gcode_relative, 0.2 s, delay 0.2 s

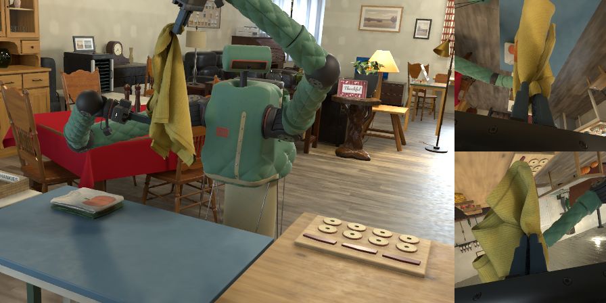R 738 -32 417, -45 86 -24, -88 -47 1, 2. L 761 79 722, 0 -42 -91, 100 0 0, 7. Base. Camera 2071 892 746, -87 -41 -25, -44 90 6

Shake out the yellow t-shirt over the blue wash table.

T1 G91 G1 X2.2 Y-11.5 Z12.9 A-4.8 B-1.8 C-2.7 S0.0
T2 G91 G1 X-0.7 Y14.5 Z-13.2 A0.0 B0.0 C0.0 S6.4
